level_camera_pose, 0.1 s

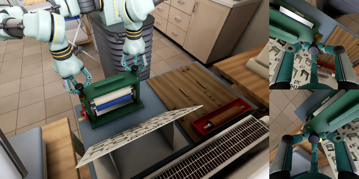R -232 399 370, 0 100 0, 76 0 -65, 28, tips 0 -23 145, 19 11 145, -18 11 145. L -8 399 484, 0 100 0, 12 0 99, 27, tips 0 20 146, 20 -9 146, -20 -12 146. Base. Camera 1369, -2 75 66, 100 2 0
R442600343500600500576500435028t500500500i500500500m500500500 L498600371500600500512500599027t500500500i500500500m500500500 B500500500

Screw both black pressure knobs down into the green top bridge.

R442600343500600501576500435013t500512495i483490491m515489491 L499600371501600500511500599013t500486494i481507491m515513491
